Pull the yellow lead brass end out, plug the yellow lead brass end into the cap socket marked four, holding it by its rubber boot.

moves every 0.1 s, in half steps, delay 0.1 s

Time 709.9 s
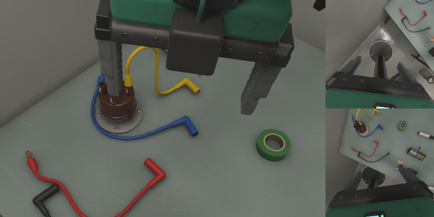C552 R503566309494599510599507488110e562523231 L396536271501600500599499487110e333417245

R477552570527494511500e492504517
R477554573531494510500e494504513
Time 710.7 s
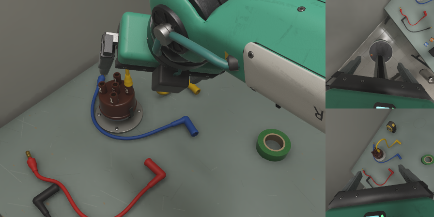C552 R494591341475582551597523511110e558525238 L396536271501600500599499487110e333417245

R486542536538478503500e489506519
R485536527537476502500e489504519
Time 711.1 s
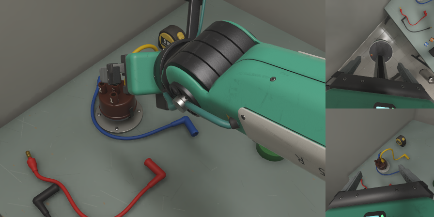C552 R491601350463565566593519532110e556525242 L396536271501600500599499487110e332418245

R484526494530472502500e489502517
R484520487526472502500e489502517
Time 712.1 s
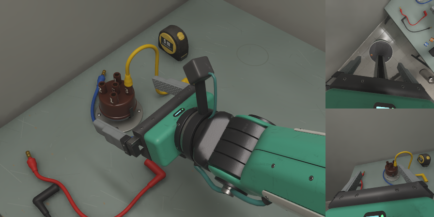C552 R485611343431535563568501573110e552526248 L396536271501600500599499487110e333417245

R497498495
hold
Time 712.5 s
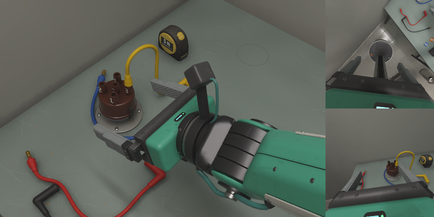C552 R485611342430535562567501575110e552526248 L396536271501600500599499487110e332417245

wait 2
R496496498
R495494496
hold
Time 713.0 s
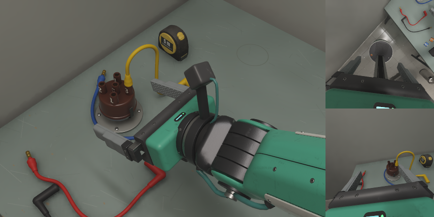C552 R485611342430535562567501575110e552526248 L396536271501600500599499487110e333418245

hold
hold
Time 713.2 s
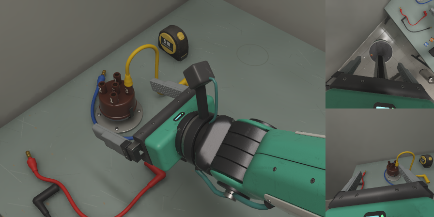C552 R485611342430535562567501575110e552526248 L396536271501600500599499487110e333417245

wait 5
R504504521502500499460
R511512545502500499460e473520532
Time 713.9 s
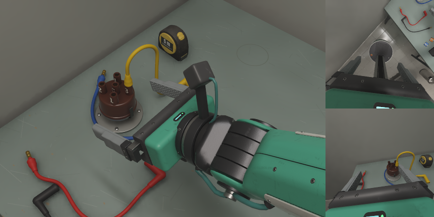C552 R485611342430535562567500575108e552526248 L396536271501600500599499487110e333417245

R515522569500500500460e457530551
R513530585500500500460
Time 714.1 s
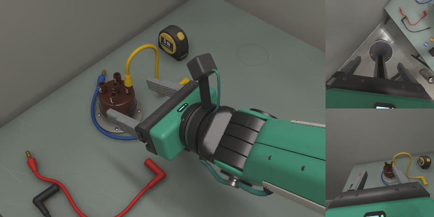C552 R487613349430534562566500575066e550528251 L396536271501600500599499487110e333417245

R498536583500500500476
R482538574
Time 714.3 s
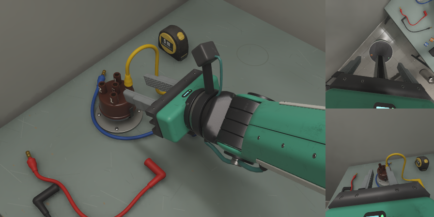C552 R488617358429534562566500575034e544531258 L397536271501600500599499487110e333417245

R472534555
R467526537
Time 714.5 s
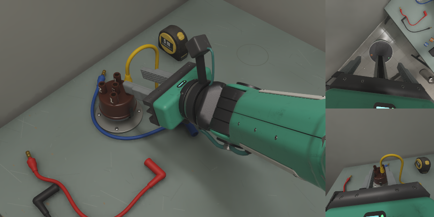C552 R486622366429534562566501575034e536536264 L396536271501600500599499487110e333417245

R475518519 L498498497
R485510510
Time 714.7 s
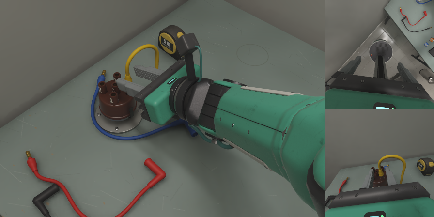C552 R483624369429534562566500575034e530540268 L396536271501600500599499487110e333417245

R493504504
hold
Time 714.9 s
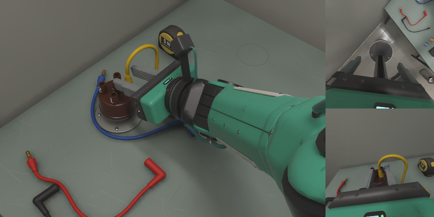C552 R481626371430534562566500575034e528541269 L396536271501600500599499487110e333417245

R497498499
hold
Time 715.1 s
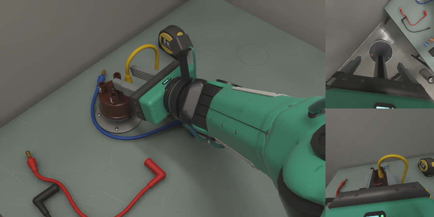C552 R481626371430534562566500575034e527542269 L396536271501600500599499487110e333417245

hold
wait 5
R497504499500500500491
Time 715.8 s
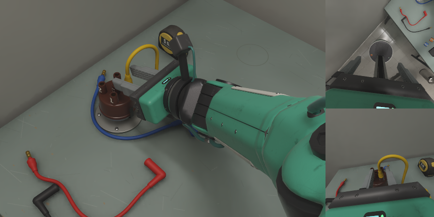C552 R481626371430534562566500575034e527542269 L396536271501600500599499487110e332417245

R496512501
R496510501
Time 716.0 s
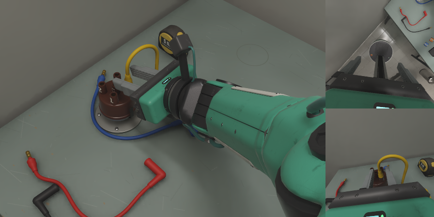C552 R481626371430534562566500575025e527542270 L396536271501600500599499487110e332417245

hold
hold
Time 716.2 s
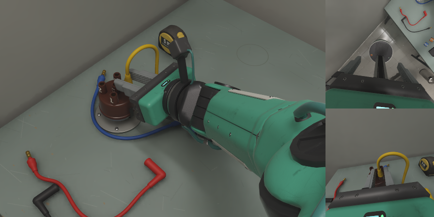C552 R481628371430534562566501575025e525544270 L396536271501600500599499487110e332417245

R498496497502500499475
hold
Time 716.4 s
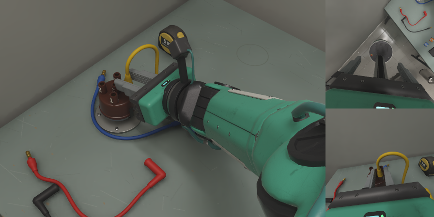C552 R481628371430534562566501575025e525544270 L396536271501600500599499487110e333417245

hold
hold
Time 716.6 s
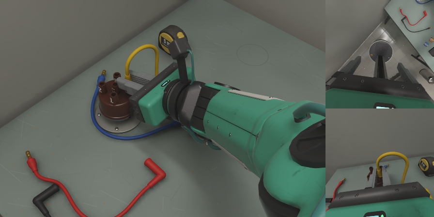C552 R481628371430534562566500575014e525544270 L396536271501600500599499487110e332417245

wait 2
R499492498
R501488497
R501484497
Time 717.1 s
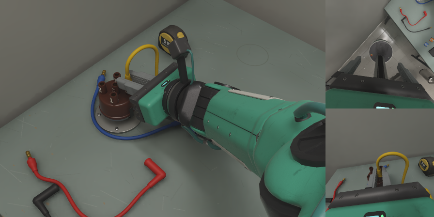C552 R481628371430535562566500575014e525544270 L396536271501600500599499487110e332417245

R501480497
R501478497
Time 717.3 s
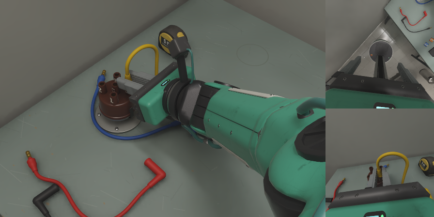C552 R481628372430535562566500575014e526543270 L396536272501600500599499487110e332418245

R501476497
R501478497
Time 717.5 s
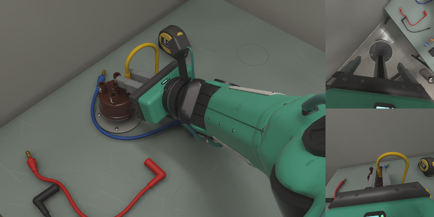C552 R481627372430535562566500575014e527542270 L397536272501600500599499487110e332417245

R499482496
R501490497
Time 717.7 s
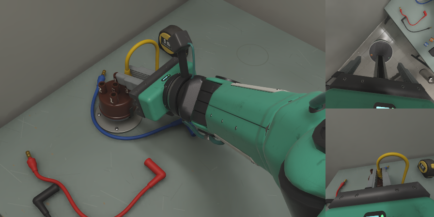C552 R481625371430534562566500575014e527541269 L396536271501600500599499487110e332417245

R499494498
R498490497
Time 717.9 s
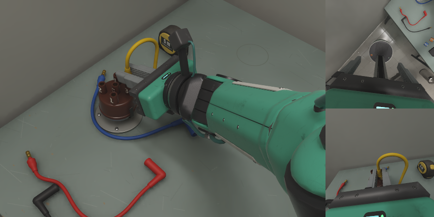C552 R481623371430534562566500575014e528540269 L396536271501600500599499487110e333417245

R497486495
R497486495
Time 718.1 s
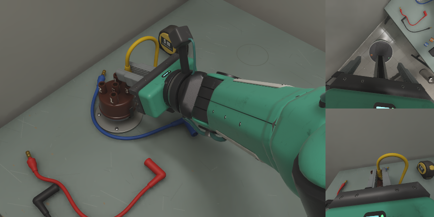C552 R481622372430534562566500575014e528539269 L396536272501600500599499487110e333417245

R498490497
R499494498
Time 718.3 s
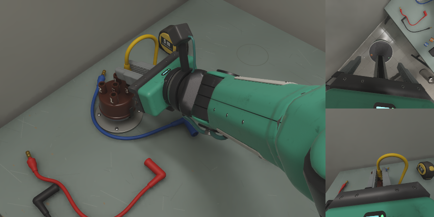C552 R481621371430534562566500575014e529538269 L396536271501600500599499487110e333417245

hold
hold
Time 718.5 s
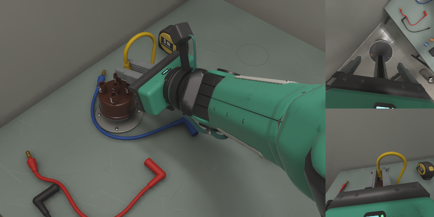C552 R481621371430534562566500575014e529538269 L396536271501600500599499487110e332417245

hold
hold
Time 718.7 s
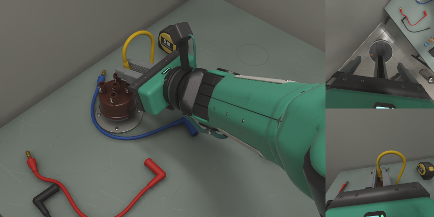C552 R481621372430534562566500575014e529538269 L396536271501600500599499487110e332417245

R491494504502500503500
R484492513504500507500
R476494521508500509500
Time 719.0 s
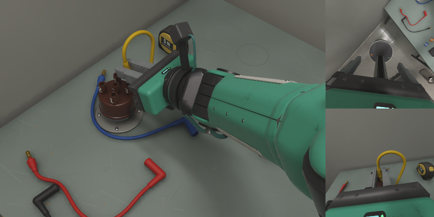C552 R481621372429533563566500575014e529539269 L396536271501600500599499487110e332417245

R473496525509500511500
R477500520508502509500
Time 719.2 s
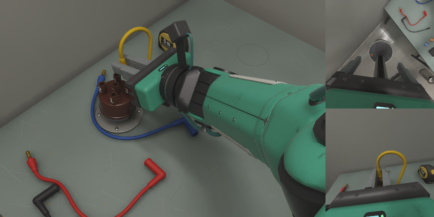C552 R478620375428529563566500575014e526541270 L396536271501600500599499487110e332417245

R484502513506502506500
R491500504505500504500
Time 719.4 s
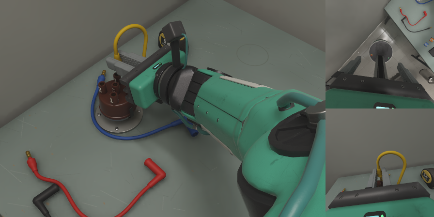C552 R476620377427525564566500575014e522545271 L396536271501600500599499487110e333417245

hold
hold
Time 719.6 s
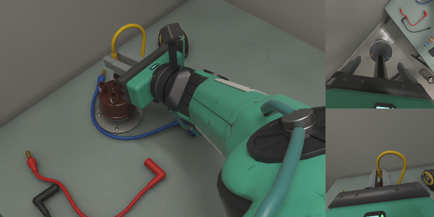C552 R475621378427522565566500575014e520547272 L396536271501600500599499487110e333417245

hold
R499502498
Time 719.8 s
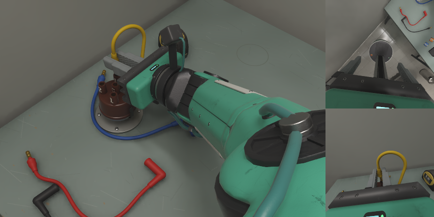C552 R475621378427522565566500575014e520547272 L396536271501600500599499487110e333417245

R499506498
R498506497
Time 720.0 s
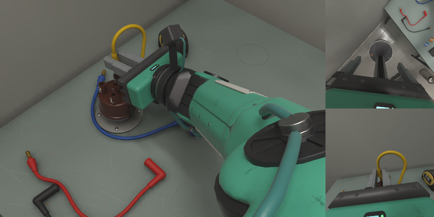C552 R475621378427522565566500575014e520547272 L396536271501600500599499487110e332417245

R496506498
R498506497
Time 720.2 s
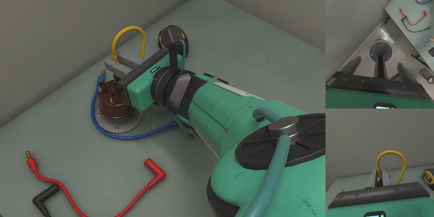C552 R475622378427522565566500575014e519548272 L396536271501600500599499487110e332417245

R498506497
hold
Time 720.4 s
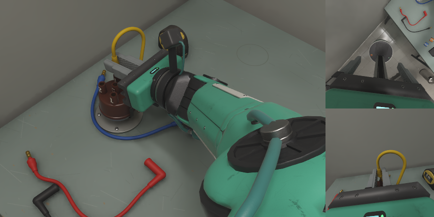C552 R475623378427522565566500575014e518549272 L396536271501600500599499487110e332417245

hold
hold
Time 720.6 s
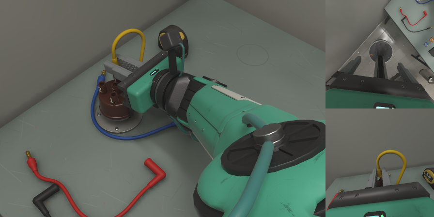C552 R475624378427522565566500575014e518550272 L396536271501600500599499487110e332417245

hold
R501504497
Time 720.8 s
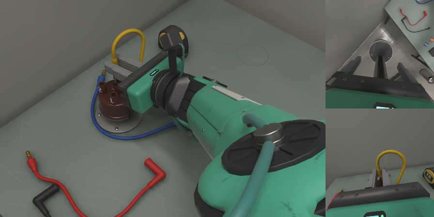C552 R475624378427522565566500575014e518550272 L396536271501600500599499487110e333417245

R501508497
R499514496
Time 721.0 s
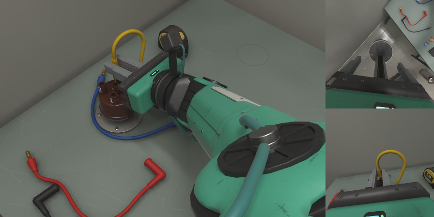C552 R475624378427522565566500575014e517550272 L396536271501600500599499487110e332417245

R499516496
R499518496
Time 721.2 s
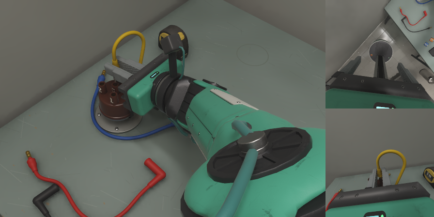C552 R475625378427521565566500575014e516552272 L396536271501600500599499487110e333417245

R499516496
R499518496
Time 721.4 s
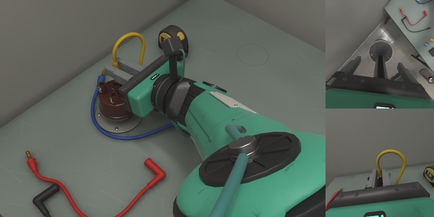C552 R475626378427521565566500575014e515553272 L396536271501600500599499487110e333417245

R500518493
R500520493
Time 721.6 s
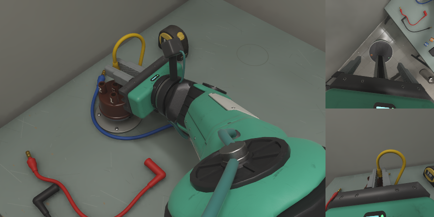C552 R475626378427520565566500575014e514554272 L396536271501600500599499487110e333417245

R500522493
R498522494
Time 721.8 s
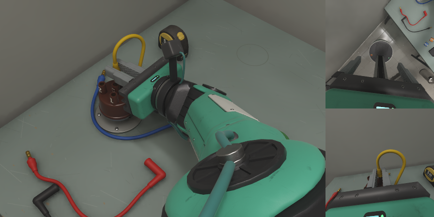C552 R475627378427520565566500575014e514554272 L396536271501600500599499487110e333418245

R498518494
hold
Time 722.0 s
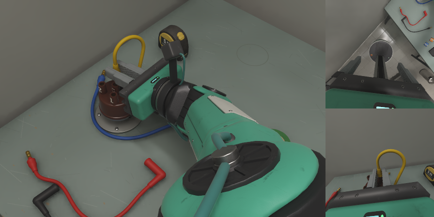C552 R475628378427520565566500575014e513555272 L396536271501600500599499487110e333418245

hold
hold
R499510496
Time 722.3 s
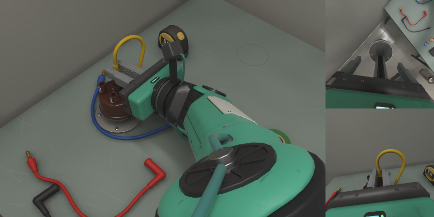C552 R475628378427520565566500575014e512555272 L396536271501600500599499487110e333418245

R501502497
R501496497
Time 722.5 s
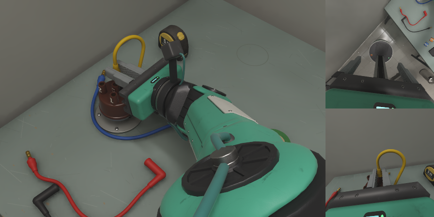C552 R475628378427521565566500575014e513555272 L396536271501600500599499487110e333418245

R501492497
hold
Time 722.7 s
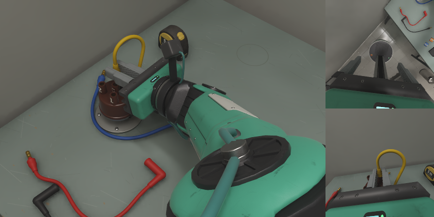C552 R475628378427522565566500575014e514554272 L396536272501600500599499487110e333418245

hold
R501494497500500500513
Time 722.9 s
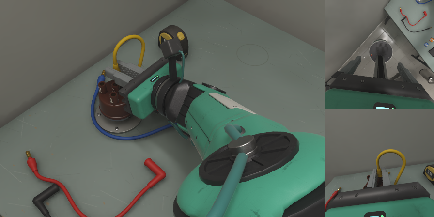C552 R475628378427522565566500575014e515553272 L396536271501600500599499487110e332418245

hold
R506492491
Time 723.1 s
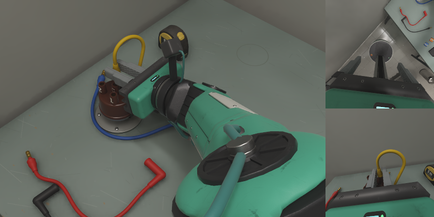C552 R475627378427522565566500575027e515553272 L396536271501600500599499487110e332418245

R511490483499500498507
R524476474
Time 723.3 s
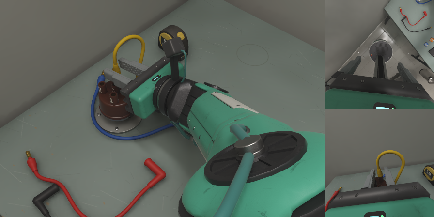C552 R476627377427522565566500575034e516552272 L396536271501600500599499487110e332417245

R534464465
R545454456
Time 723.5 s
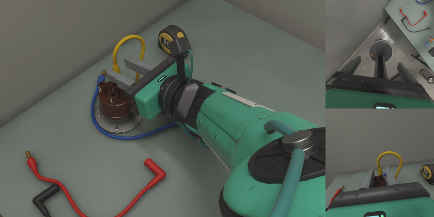C552 R479624375427523565567500575034e521549270 L396536271501600500599499487110e332417245

R549450451500500500540
R545450456500500500540e558452468
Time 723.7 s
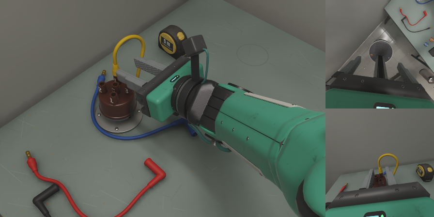C552 R485619370427523565567500574044e529544267 L396536271501600500599499487110e332417245

R537458461500498500540e542460477
R524470474500498500536e527478482
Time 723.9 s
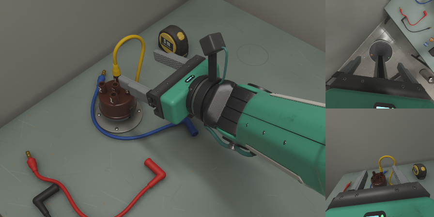C552 R490614365428523565567500574084e537538262 L397536271501600500599499487110e332417245

R512482485e513492491
R503490493e501498502
